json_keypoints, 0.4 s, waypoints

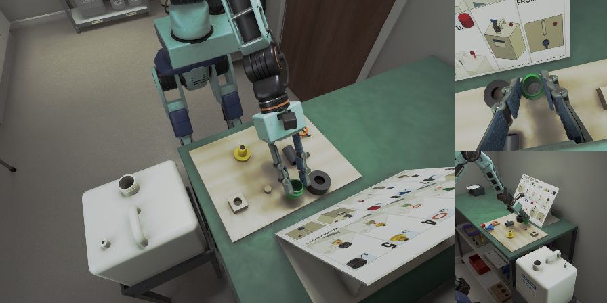R 646 42 83, 64 5 -77, 7 -100 0, 35. Base. Camera 842 -203 597, -54 21 -81, 40 92 -3
{"arm": {"points": [569.5, 36.2, 175.2, 644.5, 69.6, 83.4, 648.3, 14.3, 83.2]}, "base": [0.0, 0.0, 0.000]}

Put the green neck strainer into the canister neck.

{"arm": {"points": [539.7, -13.3, 222.2, 617.7, -11.7, 130.5, 615.5, -31.5, 130.4]}}
